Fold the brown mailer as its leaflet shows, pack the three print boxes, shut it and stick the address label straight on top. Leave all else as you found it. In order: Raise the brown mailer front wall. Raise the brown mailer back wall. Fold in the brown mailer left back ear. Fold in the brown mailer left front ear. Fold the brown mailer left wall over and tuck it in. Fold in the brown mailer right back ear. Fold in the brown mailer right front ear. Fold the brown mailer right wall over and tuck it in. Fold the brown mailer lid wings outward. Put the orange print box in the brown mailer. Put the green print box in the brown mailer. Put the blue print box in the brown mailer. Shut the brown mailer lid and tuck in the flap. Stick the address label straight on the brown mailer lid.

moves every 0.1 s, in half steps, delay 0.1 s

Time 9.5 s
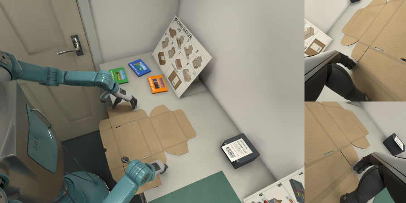C553 R509728324488599492580514558071t515504624i521589625m504590626e450689258 L470728416486599498402486488094t515508624i521399625m504398625e382684428

Lm500501501
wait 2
Re508496494
Re520486480
Re528476472
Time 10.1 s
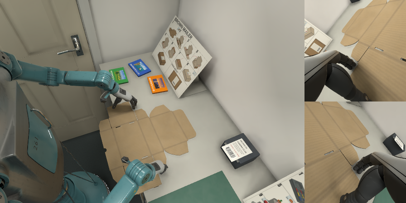C553 R509728324488599492580514558070t515504624i521589625m504589625e452687257 L470728416486599498402486488094t515508624i521399625m504399626e382684428

Re532470471
R498494499502498501500e531470471 L501496498499502502500
R490470506507494498500e518478472 L510472486498512499500
R477448510514486493500 L520452472499526498500
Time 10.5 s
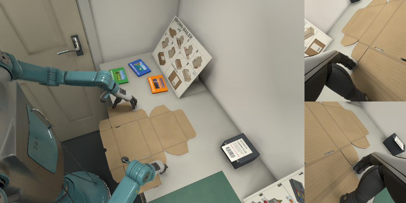C553 R509728324488599492580514558070t515504624i521589625m504589625e457683252 L470728416486599498402485488094t515508624i521399625m504399626e382684428

R449462513524476488500 L524464450497542495500
R426486515533468484500 L524490432498556493500m500499499
R415496517538464483500 L524504426496560493500
R413496516538464483500 L524506426496560493500
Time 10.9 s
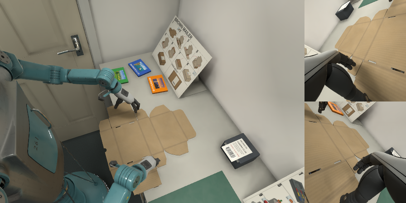C553 R497721328498599510568494573070t515504624i521589625m504589625e449682238 L475722404489599501403489522094t515508624i521399625m504399625e390681428

R409498515538466481500 L523506428496560493500
R405498516539470477500 L523506428496560493500
R402496519539480471500 L524506426496560493500
R401494523538490467500 L523510430496558493500
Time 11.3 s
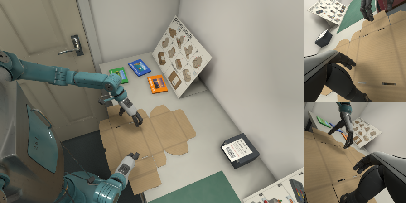C553 R481720331506594534548467581070t515504624i521589625m504589625e439681228 L480723390494600502418494558094t515508624i521399625m504398625e397680425

R400494527538496465500 L519522443497548495500
R407502523535500468500 L513536460499534496500
R435536510522500481500 L505548481499516498500
R471564501 L500548494
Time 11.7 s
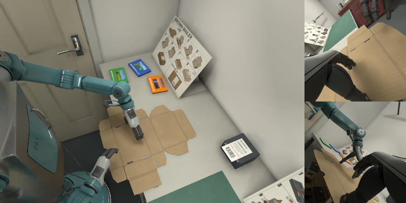C553 R459719337527575560532434568070t515504624i521589625m504589625e410685227 L485728377499600501445499583094t515508624i521399625m504398625e406680418

R505566503 L498536501
R530550510 Lt500499500m499498502
R543522516 Lt500497501i500499500
R543494516 Lm499496503
